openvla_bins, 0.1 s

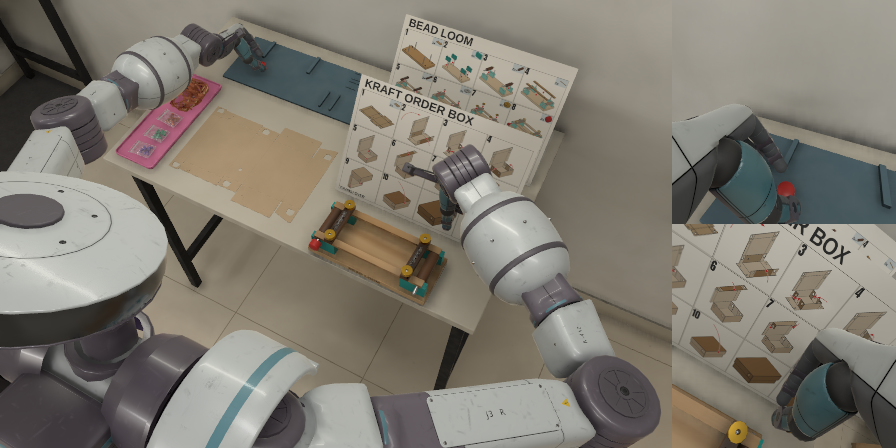R 246 -12 1331, -7 70 71, 49 -60 63, 0, tips 21 45 154, 24 70 155, 9 55 93. L -219 -465 1742, 54 36 76, 18 83 -52, 20, tips 22 -30 153, 23 -86 154, 9 -54 93. Base. Camera 2068, -5 -53 -85

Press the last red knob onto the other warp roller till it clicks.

128 128 128 128 128 128 0 128 128 128 128 128 128 128 128 128 128 130 130 128 128 128 27 128 127 128 128 129 128 128 128 128 128 128 128
